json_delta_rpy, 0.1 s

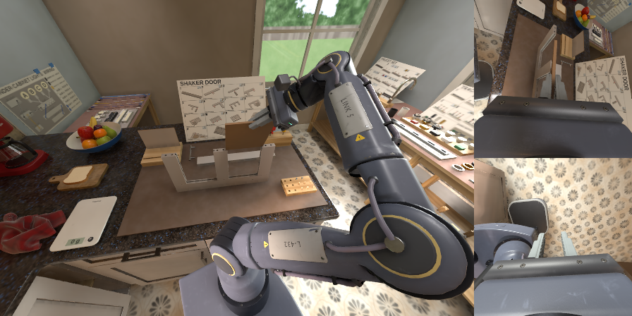R 201 -331 1125, -1 0 -100, 0 -100 0, 32. L 223 426 1333, -54 51 -67, 25 86 45, 6. Base. Head 65 45. Camera 6 72 1594, 30 65 -70, 91 -42 0

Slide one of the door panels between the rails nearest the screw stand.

{"left": {"position": {"x": 2.5, "y": 8.7, "z": 3.6}, "rotation": {"roll": -3.0, "pitch": 1.2, "yaw": 0.0}, "grip": 0.00}}
